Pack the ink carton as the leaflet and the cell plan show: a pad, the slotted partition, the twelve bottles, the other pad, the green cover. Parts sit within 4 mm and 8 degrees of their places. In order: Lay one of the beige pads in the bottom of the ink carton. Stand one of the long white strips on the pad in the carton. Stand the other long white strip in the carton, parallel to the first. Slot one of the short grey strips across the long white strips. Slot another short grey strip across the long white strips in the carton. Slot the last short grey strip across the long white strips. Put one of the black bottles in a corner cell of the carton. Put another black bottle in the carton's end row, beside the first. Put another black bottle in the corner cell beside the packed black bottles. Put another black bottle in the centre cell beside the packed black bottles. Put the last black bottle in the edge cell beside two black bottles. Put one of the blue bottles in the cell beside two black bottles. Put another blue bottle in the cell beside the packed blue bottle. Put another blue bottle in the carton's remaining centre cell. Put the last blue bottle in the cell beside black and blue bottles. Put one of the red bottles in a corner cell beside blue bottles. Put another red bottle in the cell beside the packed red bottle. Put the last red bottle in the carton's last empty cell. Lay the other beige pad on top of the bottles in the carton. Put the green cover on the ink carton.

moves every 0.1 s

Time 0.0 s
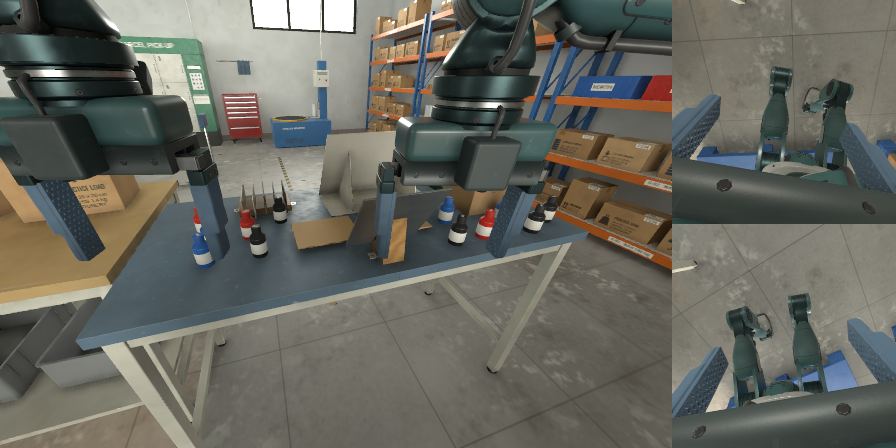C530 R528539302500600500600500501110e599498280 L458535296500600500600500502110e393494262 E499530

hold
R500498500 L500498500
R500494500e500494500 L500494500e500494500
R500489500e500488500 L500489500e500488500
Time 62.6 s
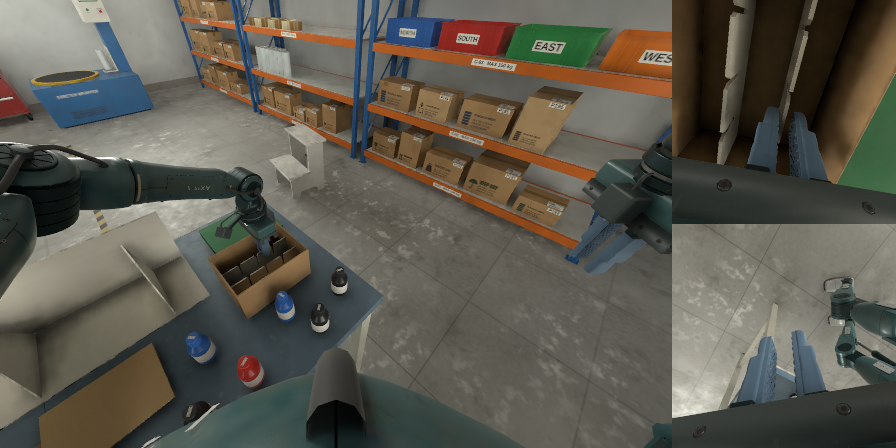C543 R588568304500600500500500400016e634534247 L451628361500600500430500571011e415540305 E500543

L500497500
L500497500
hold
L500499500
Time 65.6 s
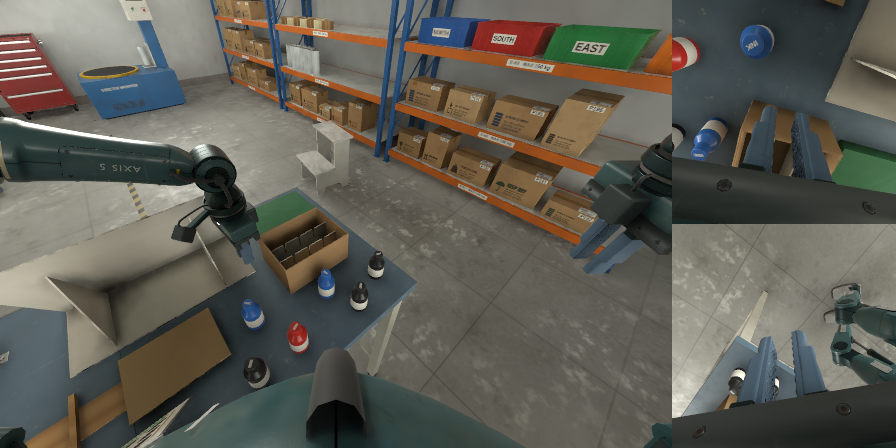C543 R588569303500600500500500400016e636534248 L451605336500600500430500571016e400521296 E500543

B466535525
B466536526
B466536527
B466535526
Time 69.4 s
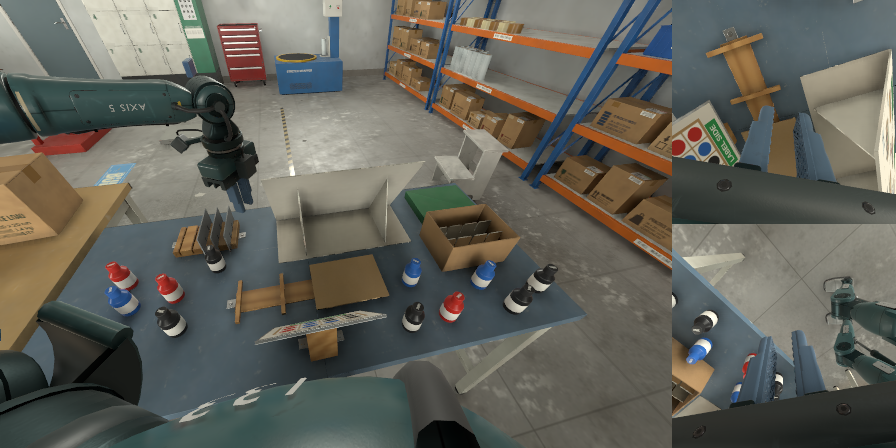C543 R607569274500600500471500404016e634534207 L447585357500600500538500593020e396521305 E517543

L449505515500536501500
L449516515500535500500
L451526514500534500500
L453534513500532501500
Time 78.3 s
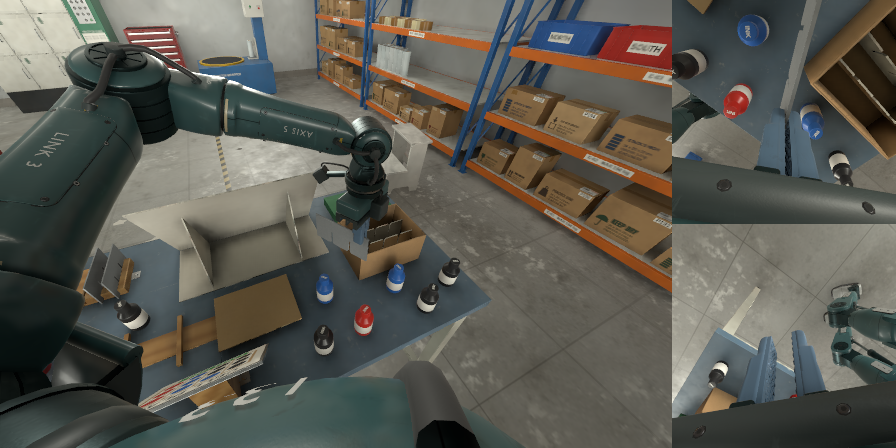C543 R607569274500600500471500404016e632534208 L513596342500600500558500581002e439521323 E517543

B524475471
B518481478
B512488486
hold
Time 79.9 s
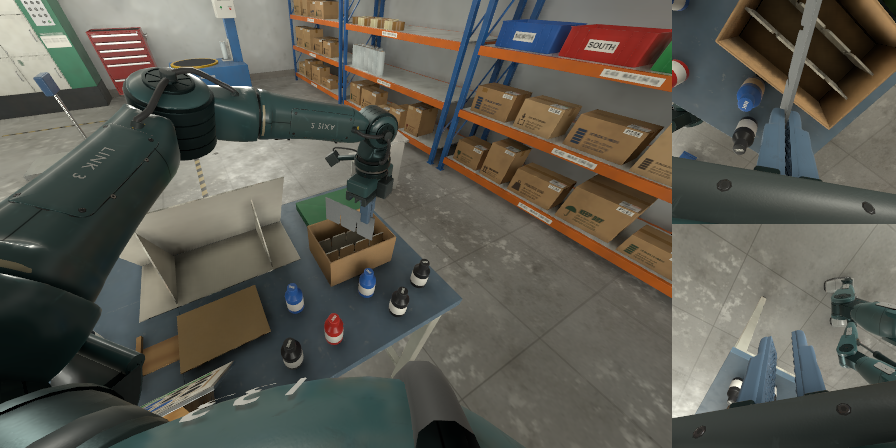C543 R607569274500600500471500404016e634534207 L518598361500600499558501581002e452527327 E517543

L507518524
L504517513501499500500
L501511505
L500504501
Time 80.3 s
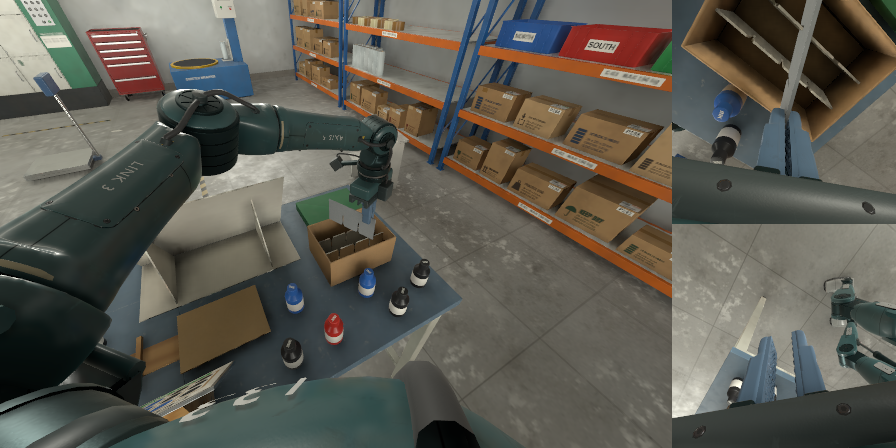C543 R607569274500600500471500404016e634534207 L520604366500600500558500582002e458533327 E517543

hold
hold
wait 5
L503502501500500500509
L506504503
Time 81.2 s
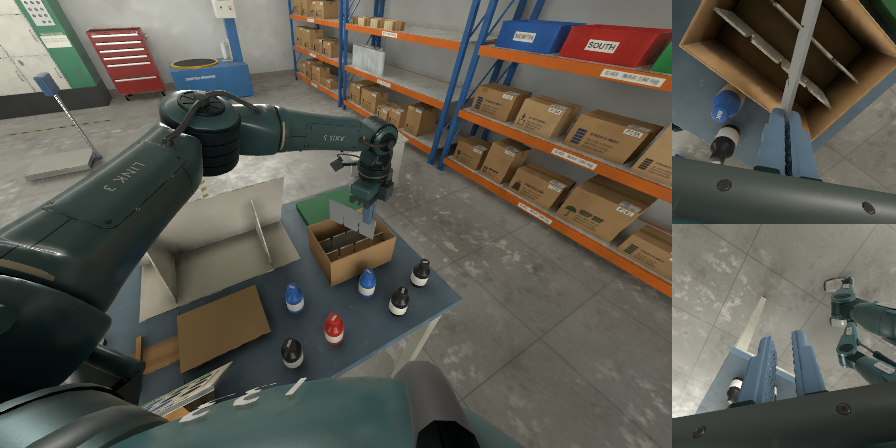C543 R607569274500600500471500404016e634534207 L520604367500600500558500582002e459533327 E517543

L505509502
L501512501500501500500
L498511498500508500500
L496507495500515499500
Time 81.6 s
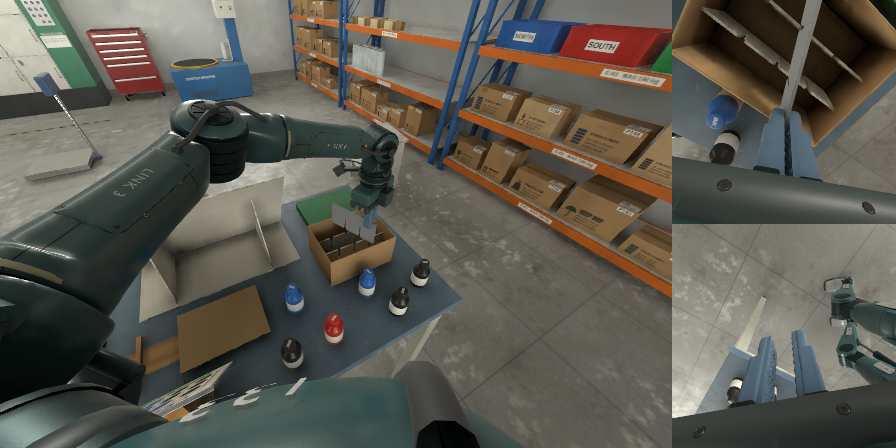C543 R607569274500600500471500404016e634534207 L521608366500600500564500577002e460536327 E517543

L495504494500518499500
L494503494500519500500
L494503495500518500500
L494503496500517500500
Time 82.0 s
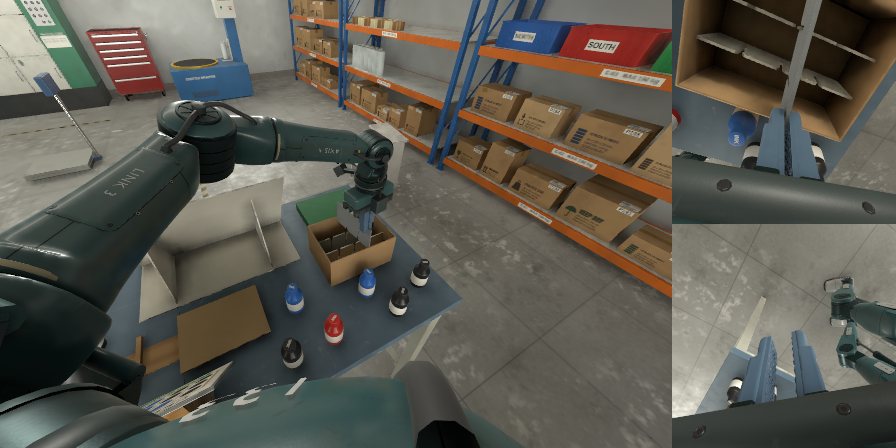C543 R607569274500600500471500404016e634534207 L518610364500600500582500557002e456536327 E517543

L495503497500514500500
L496504498500509500500
L498507499500505500500
L499509499
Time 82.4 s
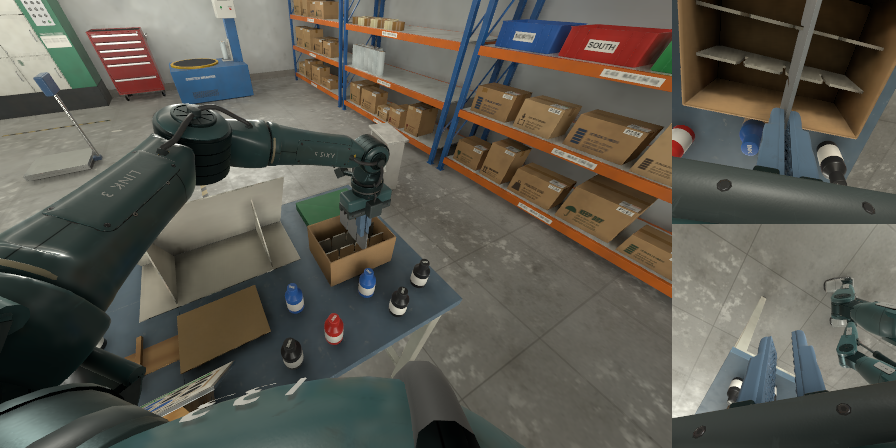C543 R607569274500600500471500404016e634534207 L517612363500600500589500546002e454537327 E517543

L500511500
L500512500
L500513500e503504500
L499512499
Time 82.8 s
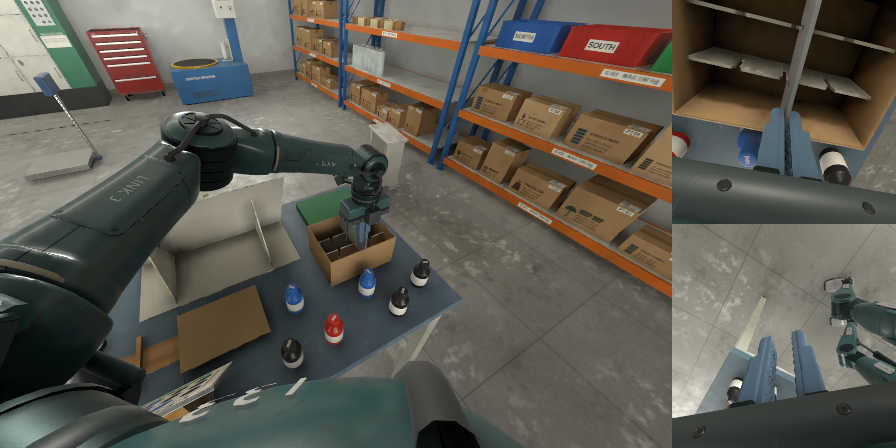C543 R607569274500600500471500404016e634534207 L517618363500600500589500546002e455539327 E517543

L498510499
L497508498
L497507499
L498508499
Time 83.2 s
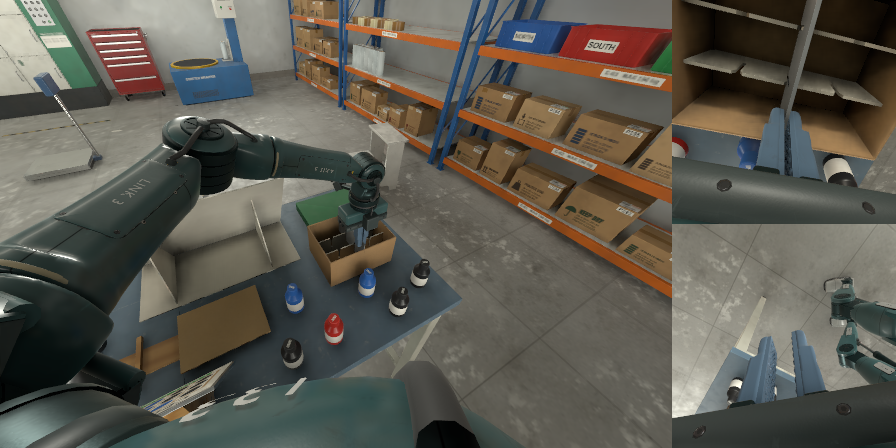C543 R607569274500600500471500404016e634534207 L516621363500600500589500546002e455541327 E517543

L499509499
L500510499
L500511500
L500512500
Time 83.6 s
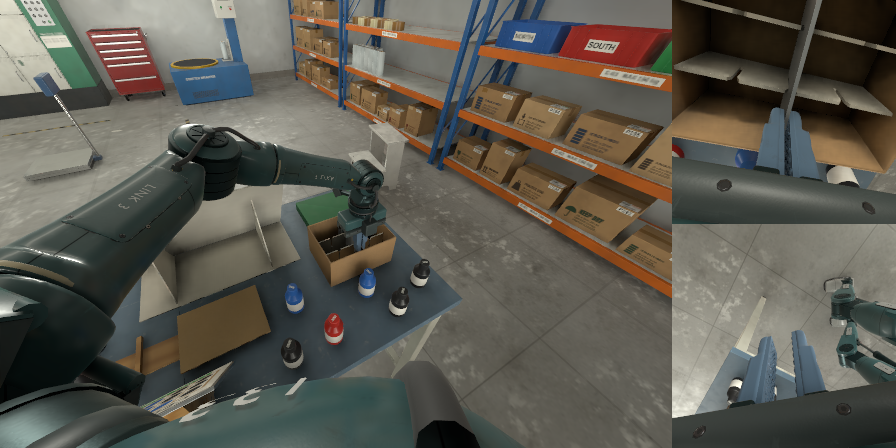C543 R607569274500600500471500404016e634534207 L515626362500600500589500546002e455543327 E517543

L500512500
L500510500
L500506500
hold
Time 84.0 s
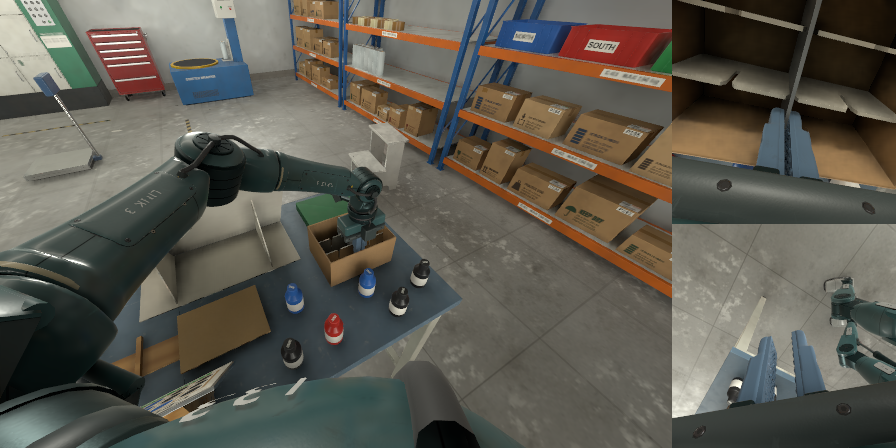C543 R607569274500600500471500404016e634534207 L515629362500600500589500546002e456546327 E517543

hold
L500500500
hold
L500502500
L500504500500500500510
L500504500
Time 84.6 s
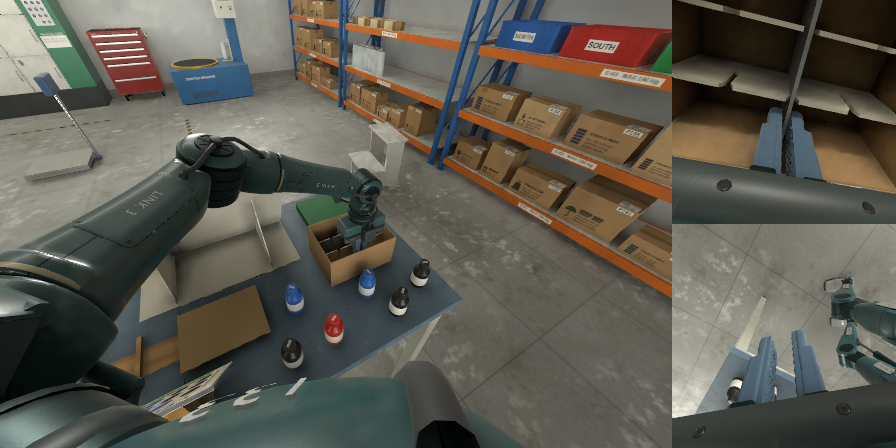C543 R607569274500600500471500404016e634534207 L515630362500600500589500546006e456546327 E517543

hold
hold
hold
hold
L500490500
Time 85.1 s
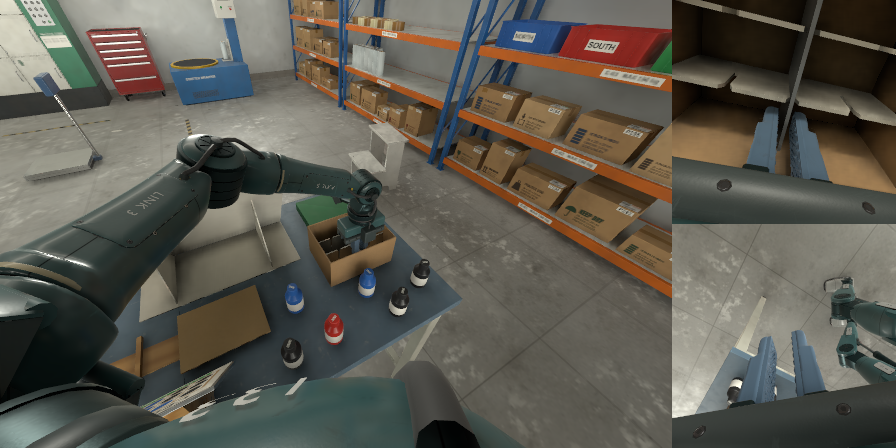C543 R607569274500600500471500404016e634534207 L515630363500600500589500546012e456547327 E517543

L500480500
L500472501
L498469499500499500500
L490464496500497500500
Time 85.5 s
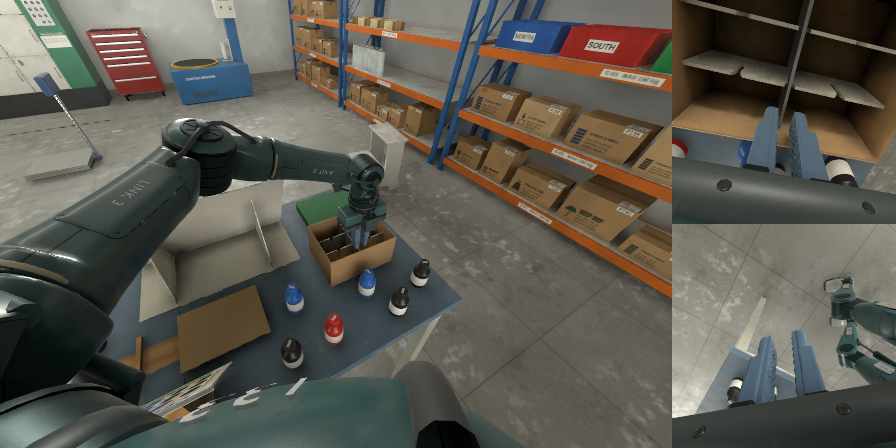C543 R607569274500600500471500404016e634534207 L515620362500600500588500547012e453540327 E517543

L479462491500494500500
L464463484499489500500e458469497
L453467478499486500500
L447469476500485501500
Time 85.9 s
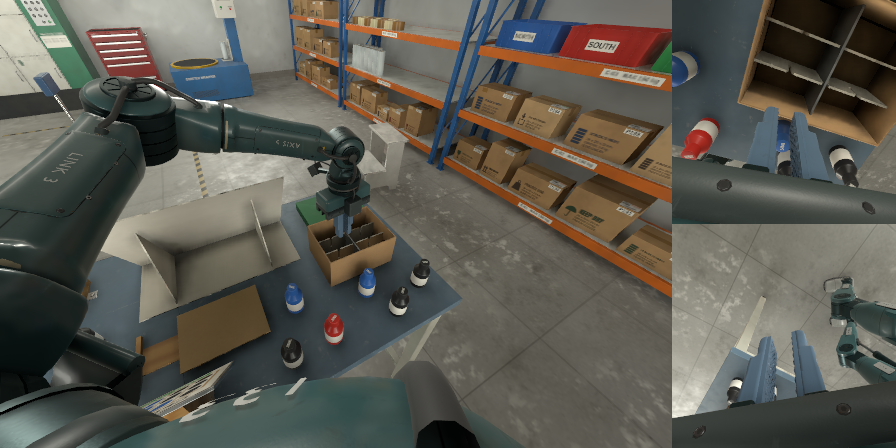C543 R607569274500600500471500404016e634534207 L501604356501600500581499559012e436528326 E517543

L447469476500485501500
L447469475499484501500
L447470475499484500500
L446470475499484501500
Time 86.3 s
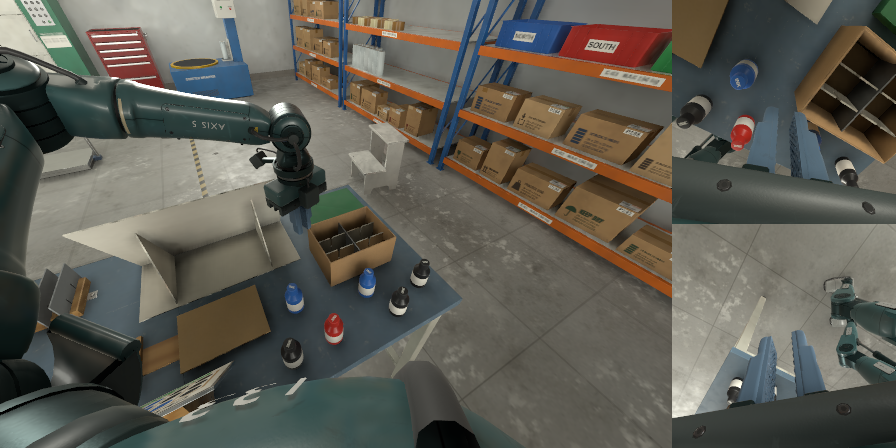C543 R607569274500600500471500404016e634534207 L479591345501600501566499576012e411521316 E517543

L446469476499484501500e449495463
L446469476499484501500
L447470476499484501500
L448471476499484501500
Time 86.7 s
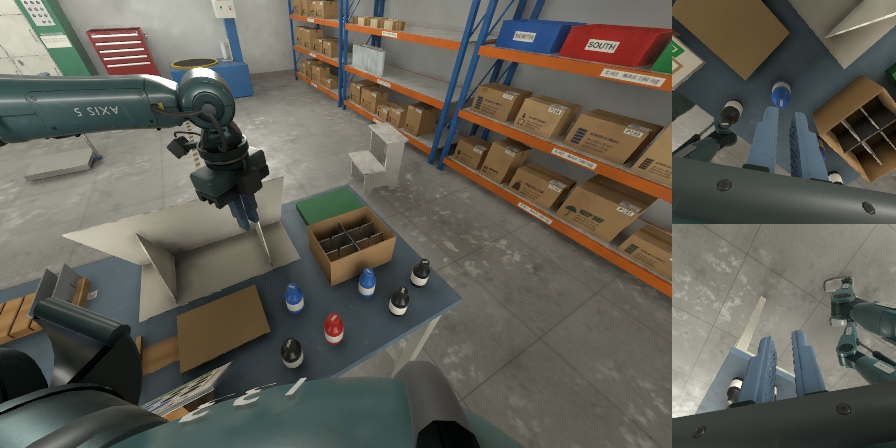C543 R607569274500600500471500404016e634534207 L457578334501600501546499589012e390522299 E517543

L451472478499486501500
L461478482500489501500
L473485488499492501500
L486492494499495501500
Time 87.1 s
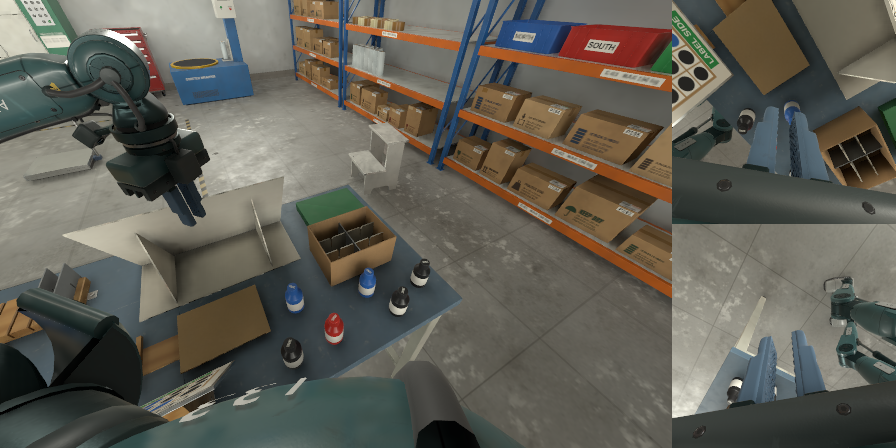C543 R607569274500600500471500404016e634534207 L440568326501600501531499595012e379530285 E517543

hold
hold
hold
B499501503
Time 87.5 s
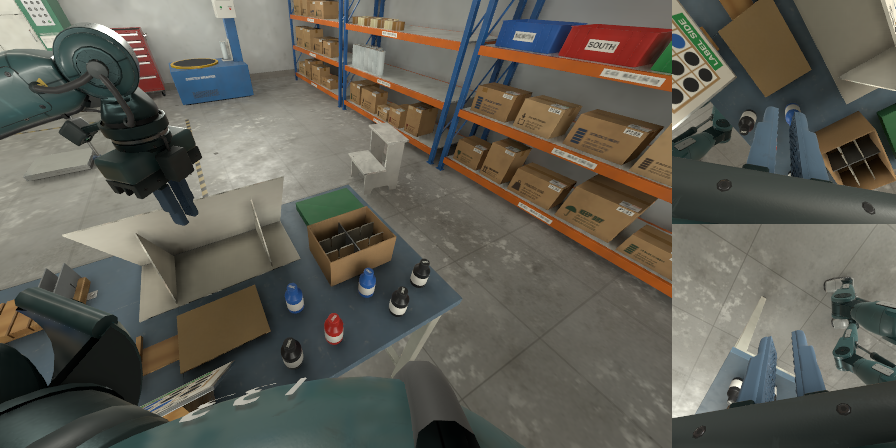C543 R607569274500600500471500404016e634534207 L439568326500600500529500596012e379530285 E517543

B497503511
B493506522
B490508534
B486511545
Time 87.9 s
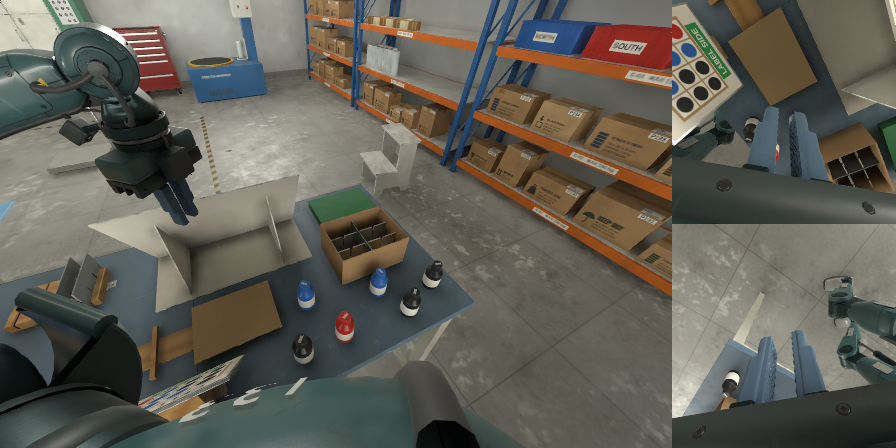C543 R607569274500600500471500404016e634534207 L439568326500600500529500596012e379530285 E517543

B484513554
B481515562
B479516569
B477517575
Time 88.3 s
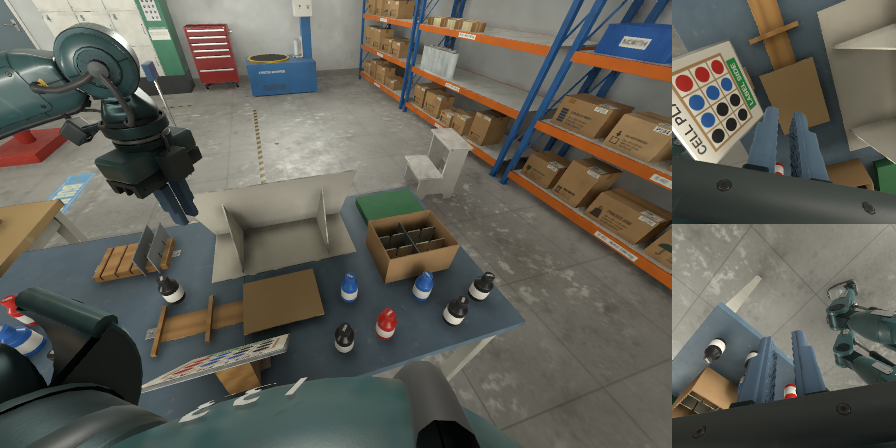C543 R607569274500600500471500404016e634534207 L439568326500600500529500596012e379530285 E517543

B476518578
B476518579
B476518578
B477517576
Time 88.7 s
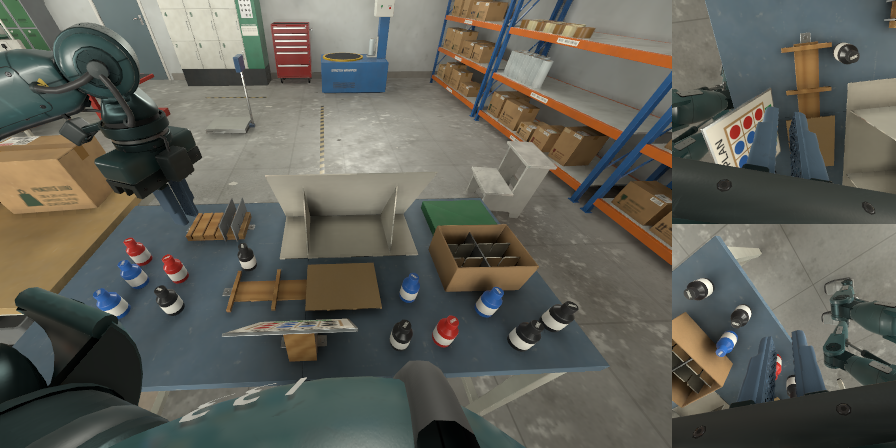C543 R607568274500600500471500404016e633534210 L439568326500600500529500596012e376530280 E517543

B478517572
L500500500 B480515566
B483514559
B485512550
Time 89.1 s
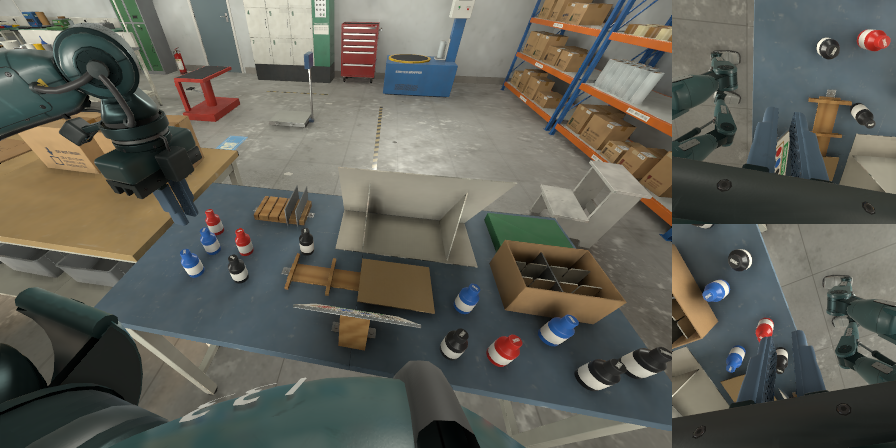C543 R607568274500600500471500404016e634534207 L439568326500600500529500596012e379530285 E517543

B488510540
B492507529
B495504517
B498501507
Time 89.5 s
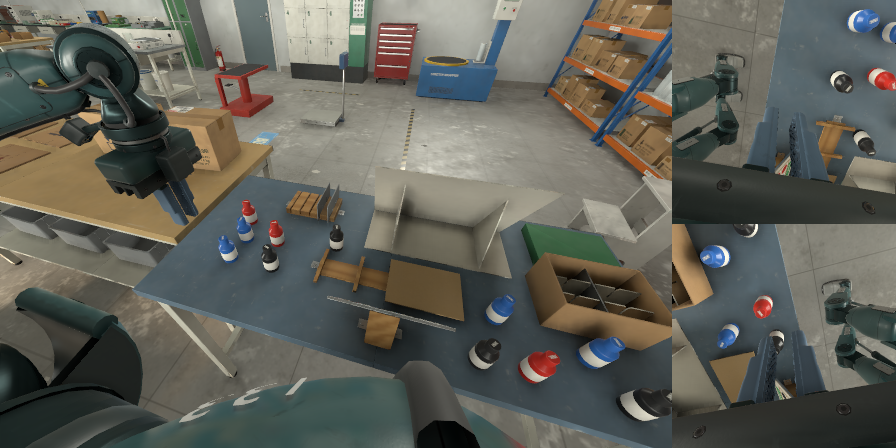C543 R607568274500600500471500404016e634534208 L439568326500600500529500596012e379530284 E517543

B502502508
B505505518
B507509530
B509512541
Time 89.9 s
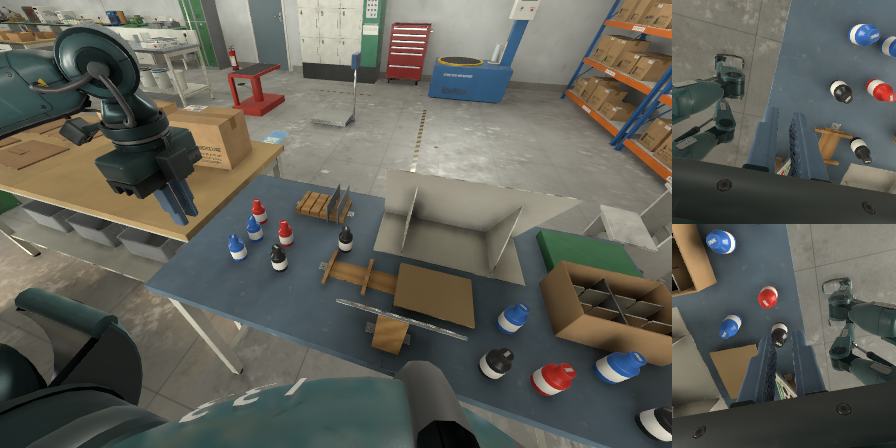C543 R607569274500600500471500404016e634534207 L439568326500600500529500596012e379530285 E517543

B511515551
B512517560
B514519567
B515520573
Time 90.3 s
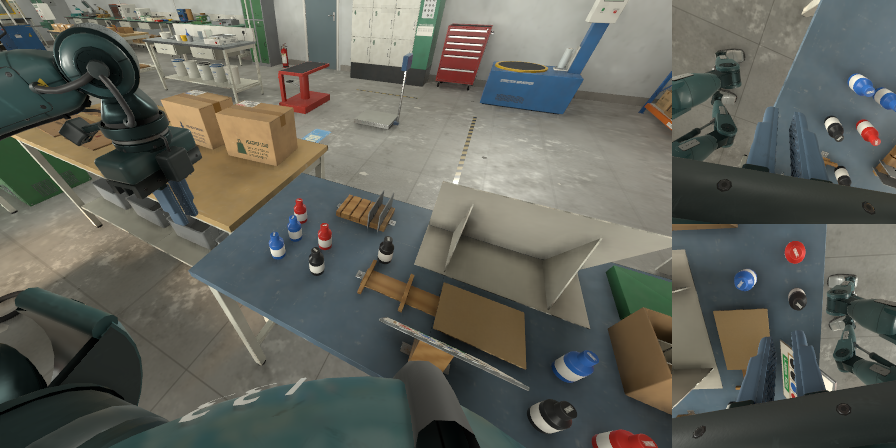C543 R607569274500600500471500404016e634534207 L439568326500600500529500596012e379530285 E517543

B516522577
B516523579
B516523579
B516522577
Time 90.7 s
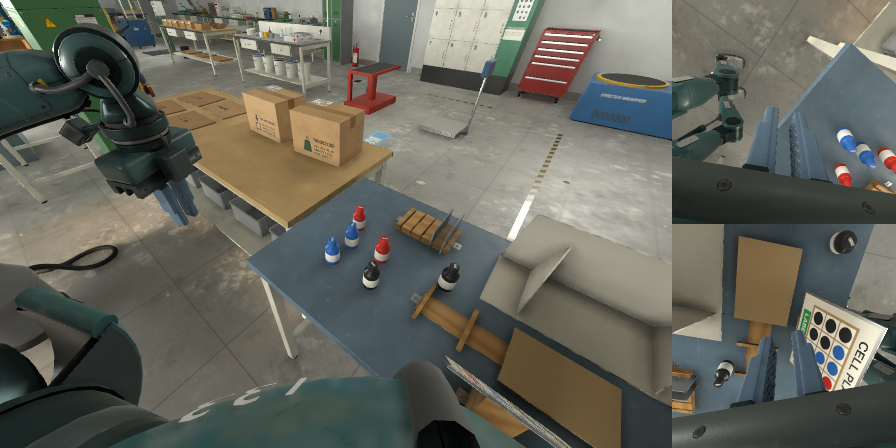C543 R607569274500600500471500404016e634534207 L439568326500600500529500596012e379530285 E517543

B515521574
B514519570
B513518563
B512515555
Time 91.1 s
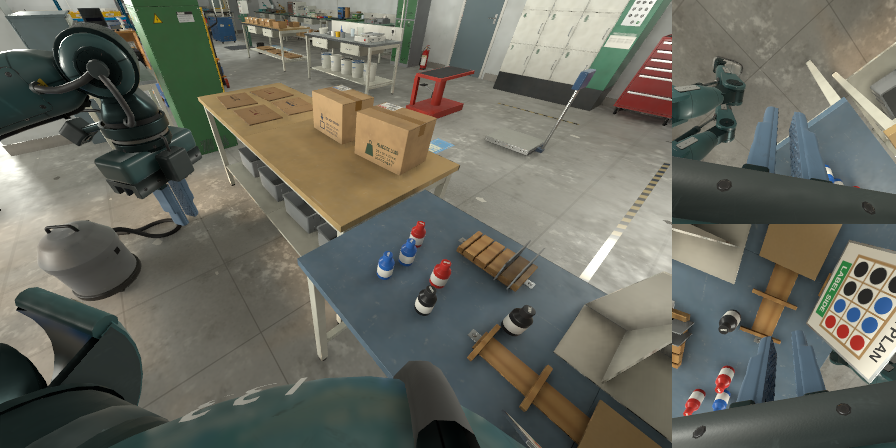C543 R607569274500600500471500404016e634534207 L439568326500600500529500596012e379530285 E517543

B510513545
B508510535
B505506524
B502503512
